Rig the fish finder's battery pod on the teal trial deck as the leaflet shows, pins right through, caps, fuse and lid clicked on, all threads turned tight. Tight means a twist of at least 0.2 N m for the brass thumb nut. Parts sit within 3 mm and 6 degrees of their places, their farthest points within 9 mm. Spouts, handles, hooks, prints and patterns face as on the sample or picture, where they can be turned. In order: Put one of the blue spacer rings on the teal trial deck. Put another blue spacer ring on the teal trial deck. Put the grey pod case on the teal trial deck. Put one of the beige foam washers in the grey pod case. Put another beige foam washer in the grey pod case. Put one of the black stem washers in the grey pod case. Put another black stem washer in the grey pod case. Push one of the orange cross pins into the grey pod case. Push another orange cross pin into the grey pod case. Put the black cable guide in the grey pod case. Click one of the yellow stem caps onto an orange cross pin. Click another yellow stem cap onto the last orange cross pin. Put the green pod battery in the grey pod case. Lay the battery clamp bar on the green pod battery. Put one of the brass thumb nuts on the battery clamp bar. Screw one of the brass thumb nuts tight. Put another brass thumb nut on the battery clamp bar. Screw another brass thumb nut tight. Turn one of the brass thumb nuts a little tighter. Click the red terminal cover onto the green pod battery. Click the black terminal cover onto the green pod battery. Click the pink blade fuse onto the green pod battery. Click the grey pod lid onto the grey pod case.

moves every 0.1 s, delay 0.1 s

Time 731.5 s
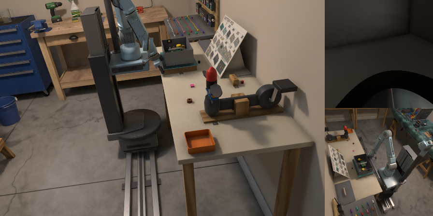C532 R479680657534594503508500400030e430556660

hold
hold
hold
hold
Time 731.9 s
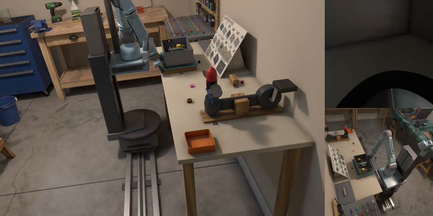C532 R479680657534594503509500400024e430556660

hold
R492496499
R485490499500499500500
R487480500500495500500
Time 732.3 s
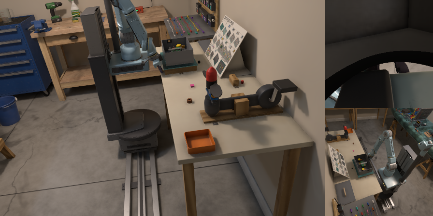C532 R476679657534594503509500400024e429556660

R494470500500490500500
R499458500500481500500
R499450502500473500500
R499446503500468500500
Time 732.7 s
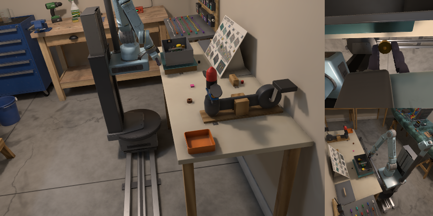C532 R474663657532594510530500405024e425546674

R500447504501466500500
R506449509501466500500
R512454517500467500500
R520466528500468499500
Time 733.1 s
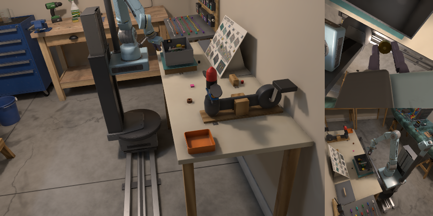C532 R475641660524594524572500430024e423538691

R527478536501468499500
R530491539501468500500
R528501537500470500500
R521516528500477500500
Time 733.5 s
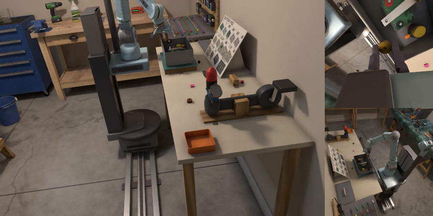C532 R487633675510594532596500473024e427536696

R514527518500486500500
R507528508501493499500
R502522503500498499500
R499512500
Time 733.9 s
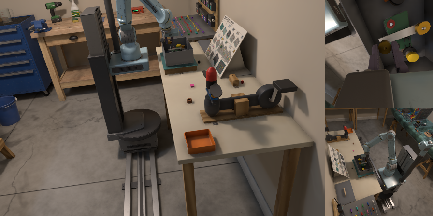C532 R492643682503594534600499492024e433540687

R500504500
hold
hold
R499502500500501501500
R499505500
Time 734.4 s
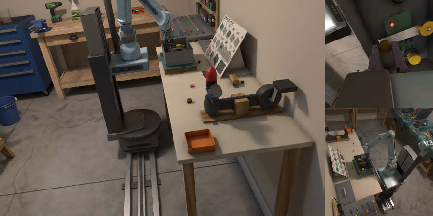C532 R492645682504594534600499492024e434541685

R500506500
R500505499
hold
hold
